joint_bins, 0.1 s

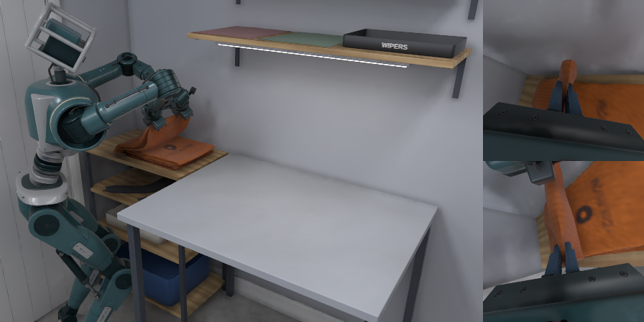R joints 118 17 -120 117 -118 16 -73, 395 114 974, 22 74 -64, 40 -67 -63, 8. L joints 109 15 -122 84 73 -102 80, 560 218 974, 29 74 -60, 40 -67 -63, 7. Torso joints 344. Base. Camera -131 -1750 1601, 42 82 -38, 89 -45 2

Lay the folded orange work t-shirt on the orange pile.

126 130 126 127 126 126 126 11 125 124 128 123 127 129 128 10 128 128 128 128
